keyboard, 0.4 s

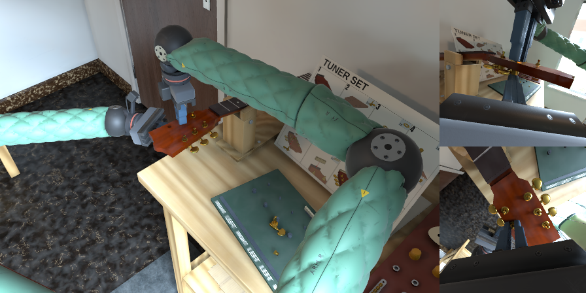R -104 695 793, 0 100 0, 39 0 -92, 9. L -113 746 797, 90 -17 -39, -40 0 -92, 0. Base. Camera 1719, -1 71 70, 100 1 0

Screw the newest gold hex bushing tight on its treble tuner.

R> r1 e48 x9 L> r1
